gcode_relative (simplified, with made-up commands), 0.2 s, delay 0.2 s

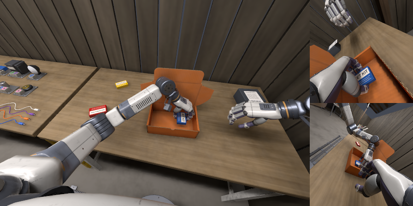R 454 -273 162, 5 26 -97, 20 95 26, 26, tips 15 26 124, 21 68 125, 4 68 125, -13 68 122, -28 70 109. L 525 -64 57, -1 1 -100, -5 100 1, 43, tips 15 -16 124, 21 -74 125, 4 -75 125, -13 -74 121, -27 -71 109. Base. Camera 128 14 591, 66 11 -74, 17 -99 0

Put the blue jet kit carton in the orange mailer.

T1 G91 G1 X0.0 Y0.0 Z0.0 A0.0 B0.0 C0.0 S26.2
T2 G91 G1 X0.3 Y0.0 Z-8.0 A0.0 B0.0 C0.0 S28.2
